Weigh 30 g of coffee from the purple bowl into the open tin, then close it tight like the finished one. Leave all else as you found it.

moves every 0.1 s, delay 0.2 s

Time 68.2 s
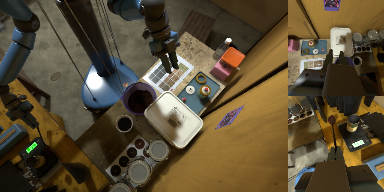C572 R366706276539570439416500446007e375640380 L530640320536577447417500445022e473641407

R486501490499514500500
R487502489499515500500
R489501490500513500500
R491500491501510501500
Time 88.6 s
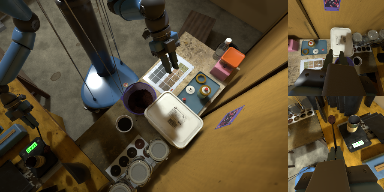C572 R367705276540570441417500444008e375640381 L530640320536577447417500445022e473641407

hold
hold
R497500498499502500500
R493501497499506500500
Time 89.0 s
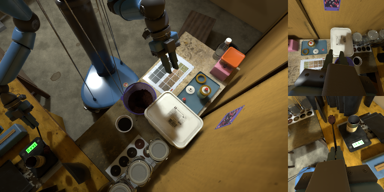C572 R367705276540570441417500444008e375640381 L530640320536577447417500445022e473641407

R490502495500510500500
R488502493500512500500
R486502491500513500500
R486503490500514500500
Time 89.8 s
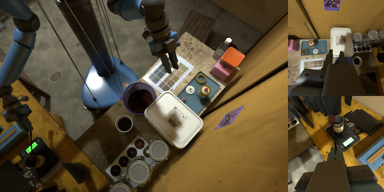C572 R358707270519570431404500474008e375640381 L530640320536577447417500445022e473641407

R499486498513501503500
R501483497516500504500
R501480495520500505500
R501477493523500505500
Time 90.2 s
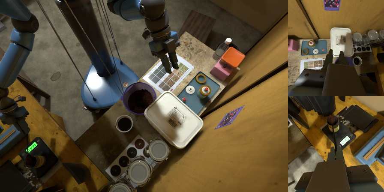C572 R357702269513582445403500476008e373641377 L530640320536577447417500445022e473641407

R502475490525500505500
R503475487526500506500
R504476483526500506500
R505478480525500506500
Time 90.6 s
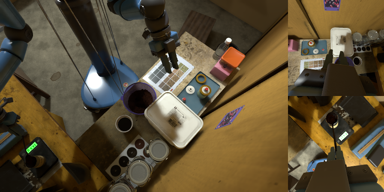C572 R358691265505597478403500477008e369639356 L530640320536577447417500445022e473641407

R506480478525500505500
R506482477524500505500
R505485479520499505500
R504489484515500504500
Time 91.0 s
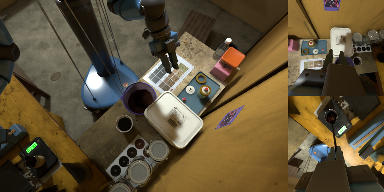C572 R360684256497599511403500477008e368627326 L530640320536577447417500445022e473641407

R502494492508500502500
R500498500501500500500
R498501509493500498500
R497500516486500496500
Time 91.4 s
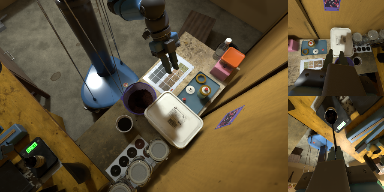C572 R362680250492595530403499477008e369618314 L530640320535577447417500445022e473641407

R498500520483499495500
R502501521483497495500
R510502521484494496500
R524501518490490497500
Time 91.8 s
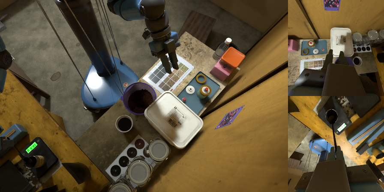C572 R361680257498600509403500476008e369632334 L530640320536577447417500445022e473641407

R537500516496486499500
R545500516498483499500
R549500518498481498500
R550499520498481498500
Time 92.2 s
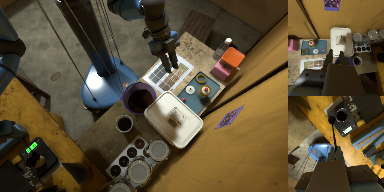C572 R373680265501600496409499459008e373637347 L530640321536577447417500445022e473641407

R550499521498481498500
R550499522498480498500
R550499522498480498500
R550499522498480497500
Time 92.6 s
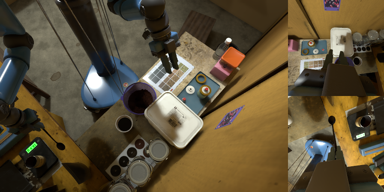C572 R395680274505600493425499434008e376639355 L530640320536577447417500445022e473641407

R550499523499480497500
R550499524499480497500
R550499525499480497500
R550499526499480497500
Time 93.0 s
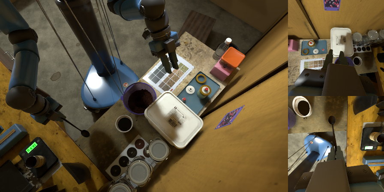C572 R417679284510599493448499414008e379639360 L530640320536577447417500445022e473641407

R550499527500480497500
R550500528500480497500
R550499528500480497500
R549499528500481497500
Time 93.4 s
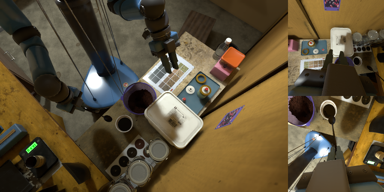C572 R439679296515599496476500403008e383639360 L530640320536577447417500445022e473641407

R544499526500483497500
R536499521500486498500
R525500515500490498500
R512499508
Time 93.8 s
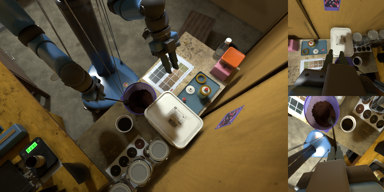C572 R459679308519598500504499400008e389638359 L530640320536577447417500445022e473641407

hold
R499500500501500500500
hold
hold
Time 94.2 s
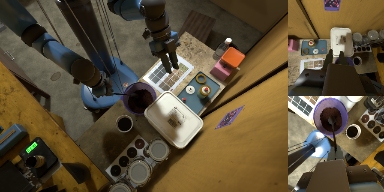C572 R464679312521598502510499401008e390638359 L530640320535577447417500445022e473641407

R499499499499500509500
R499501498498500518500
R505514499497500524500
R512527500497500526500
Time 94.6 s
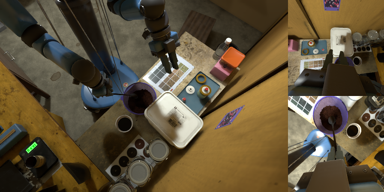C572 R463679311512599501510500401008e395636357 L530640320536577447417500445022e473641407

R515532501498500521500
R514533501499500514500
R513535502
R514535503500500495500
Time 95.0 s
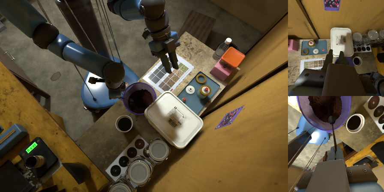C572 R468691311478597498510500401008e413627351 L530640320536577447417500445022e473641407

R514534503501500485500
R516529502502500477500
R514523501503500472500
R509515501503500471500
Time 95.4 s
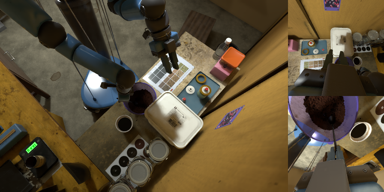C572 R475706312488599498510500401008e413628351 L530640320535577447417500445022e473641407

R502507501503500471500
R495499500503500471500
R490495499503500471500
R488494499502500471500
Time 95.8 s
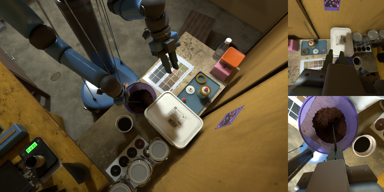C572 R478711312530595503511500401008e395636356 L530640320535577447417500445022e473641407

R487493499502500474500
R486492499502500479500
R487492498502501486500
R490494496501502494500
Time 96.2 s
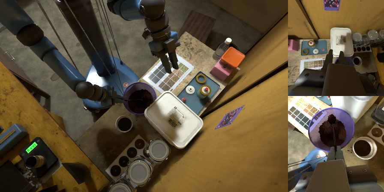C572 R473708312565576507511500401008e381640364 L530640320535577447417500445022e473641407

R490496493500503499500
R488496490500504500500
R484494487500506500500
R478493484500508500500
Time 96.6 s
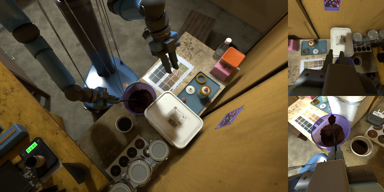C572 R467706309572570505507500400008e378640366 L530640320535577447417500445022e473641407

R472493482500509500500
R467493481500510500500
R462494481500512500500
R457495480500513500500
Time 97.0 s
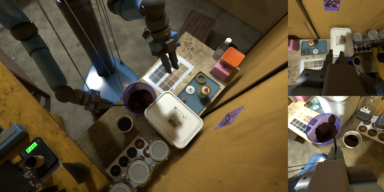C572 R457703302572570496495500400008e374641370 L530640320535577447417500445022e473641407

R451496479500514500500
R446497479500516500500
R443497479500517500500
R441498479499518501500
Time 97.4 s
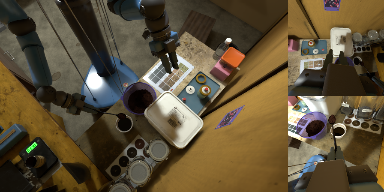C572 R437701293570569482475500403008e371640378 L530640320535577447417500445022e473641407

R440500480499518501500
R441501481500518500500
R443502482500517500500
R446503484500516501500
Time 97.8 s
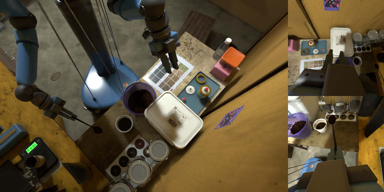C572 R408700283562569462447500415008e372640383 L530640320535577447417500445022e473641407

R451504487500515501500
R456504490500514501500
R460505493500512500500
R464506496500511500500
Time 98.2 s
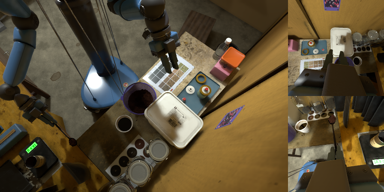C572 R388701278552569450431500427008e374640382 L530640320535577447417500445022e473641407

R469507498500509501500
R475506500500508501500
R480505501500506500500
R486504501500504500500
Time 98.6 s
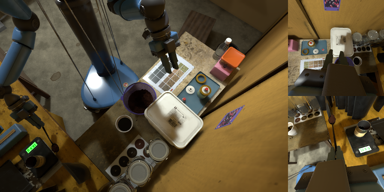C572 R373704276544569443421500439008e375640381 L530640320535577447417500445022e473641407

R491502500500503500500
R496501500
hold
hold
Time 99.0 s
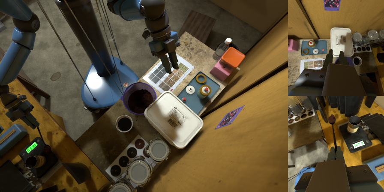C572 R367706276541569440417500444008e375640380 L530640320536577447417500445022e473641407

hold
hold
R497500499500503500500
R494501497500506500500
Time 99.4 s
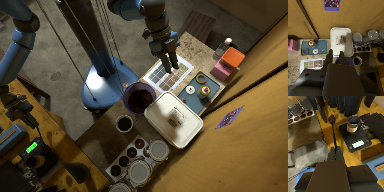C572 R367706276541569441417500444008e375640380 L530640320536577447417500445022e473641407

R490501495500509500500
R488502493500512500500
R486502492500514500500
R486502491499514500500
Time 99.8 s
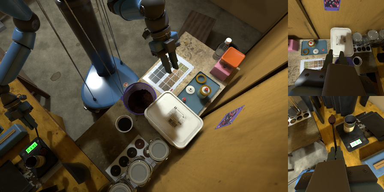C572 R364706274534569437412500453008e375640381 L530640320536577447417500445022e473641407

R488502491500513500500
R491501492501511501500
R494496494505507502500
R497490497509503502500
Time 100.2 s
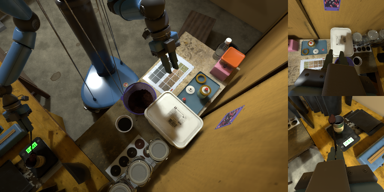C572 R358707271520570431404500472008e375640381 L530640320536577447417500445022e473641407

R499486498513501503500
R500484498516500504500
R501480495520500505500
R501476493523500505500
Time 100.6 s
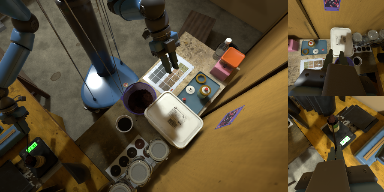C572 R357703269514580442403500476008e373641377 L530640320536577447417500445022e473641407

R502475489525500506500
R503475486526500506500
R504476483526500506500
R505478481526500505500
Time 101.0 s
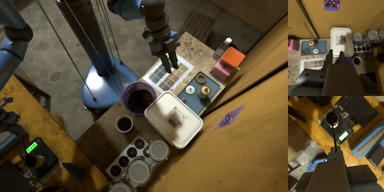C572 R358693265506596473403499477008e369639356 L530640320536577447417500445022e473641407

R506480478525500505500
R506481477524500506500
R505485480520500505500
R504490484515500503500
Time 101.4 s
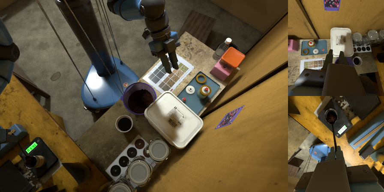C572 R360684257497599511403500477008e369627326 L530640320536577447417500445022e473641407

R502495492508499501500
R500498499501500500500
R498500509492500498500
R497500516486500497500
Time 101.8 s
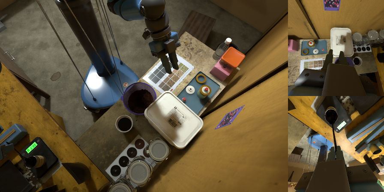C572 R362680251493595530403500476008e369618314 L530640320535577447417500445022e473641407

R498500521483499496500
R502501522482498495500
R511502521485495496500
R523501519491491498500
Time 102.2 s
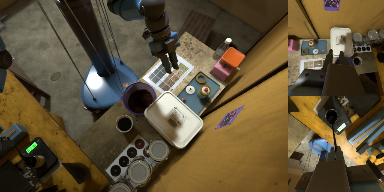C572 R361680258498600509403500476008e369632335 L530640320536577447417500445022e473641407

R535500518495488498500
R545500520497485498500
R551500524498483499500
R554499527498482499500
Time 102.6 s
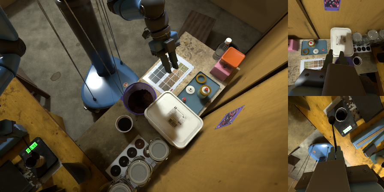C572 R373680266502600495408500462008e372637349 L530640320536577447417500445022e473641407

R555499528498481498500
R555499529499481498500
R554499530499481498500
R554499530498481497500
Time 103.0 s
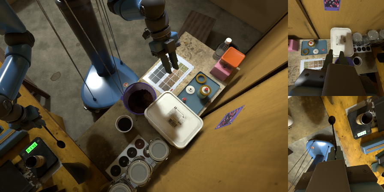C572 R396680278504600493422499438008e376639359 L530640320536577447417500445022e473641407

R554500531499481497500
R553500532499481497500
R552499533499480497500
R552499534499480497500
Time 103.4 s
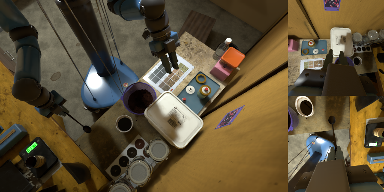C572 R420680292509599493443499418008e377640365 L530640320536577447417500445022e473641407

R552499535499481497500
R552499536500481496500
R549499536500482496500
R545499533500483497500
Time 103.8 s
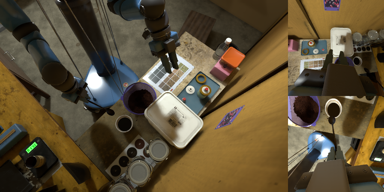C572 R442679307515599494469499405008e380640366 L530640320536577447417500445022e473641407

R539500529500485498500
R530500522500489498500
R519499514501493498500
R508499506
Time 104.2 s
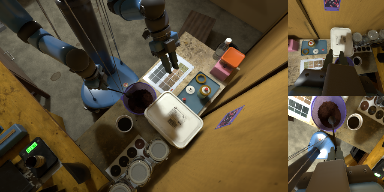C572 R461679321519598498493499400008e385639365 L530640320536577447417500445022e473641407

hold
hold
hold
hold
